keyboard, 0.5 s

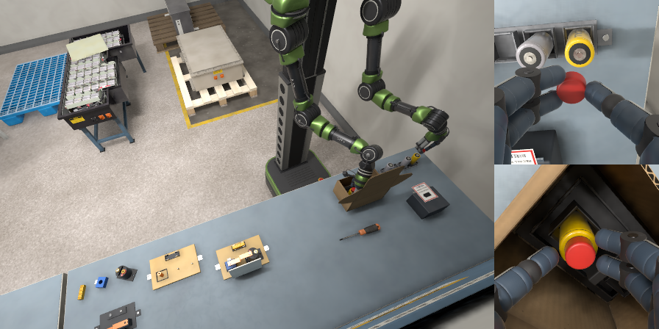R 446 1102 600, 1 100 9, 35 -9 93, 29, tips 0 -23 145, 12 23 147, -12 23 147. L 830 1053 792, 0 100 0, 99 0 17, 15, tips 0 15 145, 12 -17 147, -12 -18 147. Base. Camera 1196, -6 82 58, 100 7 0

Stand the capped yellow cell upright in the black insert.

R> x1 L> d2 f21 w7 x15
